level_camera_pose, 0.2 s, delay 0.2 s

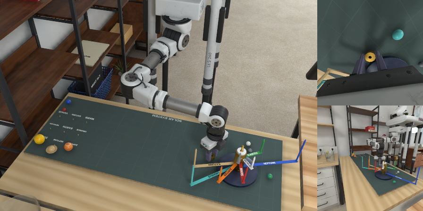R 220 1049 868, 0 100 0, 75 0 66, 29. Base. Camera 1086, 0 66 75, 100 0 0
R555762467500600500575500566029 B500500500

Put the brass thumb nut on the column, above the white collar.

R560742464500600499579500561000
